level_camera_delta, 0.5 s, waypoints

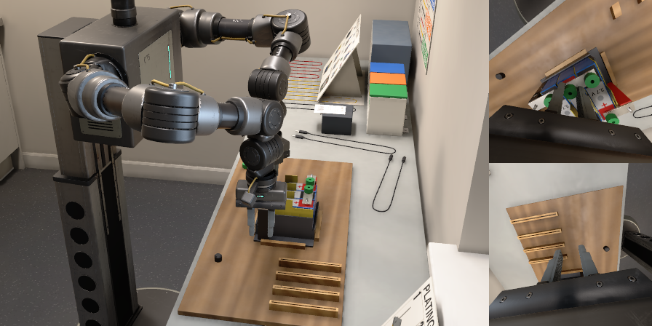R 33 821 1190, 0 100 0, -99 0 12, 31. L 60 865 1482, 0 100 0, 81 0 58, 23. Base. Camera 1009, 0 48 88, 100 1 0

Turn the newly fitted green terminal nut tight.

R500500500 L503501500500624500489 B500500500
